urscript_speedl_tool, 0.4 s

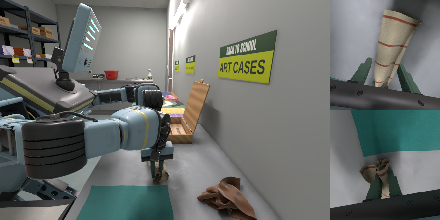R -25 379 566, -1 99 11, -98 1 -19, 15. L -48 328 681, 2 100 -8, 98 0 20, 58. Base. Camera 398, 0 23 97, 100 -2 0

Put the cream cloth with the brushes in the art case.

speedl(in_tool([0.000, 0.001, -0.001, 0.00, 0.00, 0.00]), a=5) # right
rq_move(234) # right
speedl(in_tool([0.000, 0.000, 0.000, 0.00, 0.00, 0.00]), a=5) # left
rq_move(121) # left
set_base([0.000, 0.000, 0.000])
